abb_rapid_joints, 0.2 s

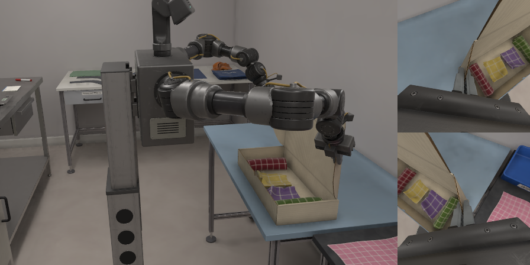R joints 103 56 -108 108 -46 -1 -81, 592 -291 245, 42 39 -82, 68 -73 0, 2. L joints 102 54 -108 107 -46 -1 -80, 595 277 245, 42 -39 -82, -69 -73 0, 2. Torso joints 788. Base. Camera -65 -1397 776, 16 93 -34, 98 -17 -1
T_ROB_R: MoveAbsJ [102.7,56.4,-108.4,107.8,-45.8,-1.1,-81.1], vmax, fine, tool0;
T_ROB_R: g_MoveTo 2.2;
T_ROB_L: MoveAbsJ [102.5,54.4,-108.4,107.4,-45.5,-1.4,-80.2], vmax, fine, tool0;
T_ROB_L: g_MoveTo 2.4;
Set_torso [788.3];
Set_base [0.0,0.0,0.0];

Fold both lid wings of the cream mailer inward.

T_ROB_R: MoveAbsJ [102.6,55.8,-108.0,110.8,-47.0,-6.6,-73.4], vmax, fine, tool0;
T_ROB_R: g_MoveTo 4.3;
T_ROB_L: MoveAbsJ [102.4,53.7,-107.9,110.4,-46.9,-6.9,-72.7], vmax, fine, tool0;
T_ROB_L: g_MoveTo 5.2;
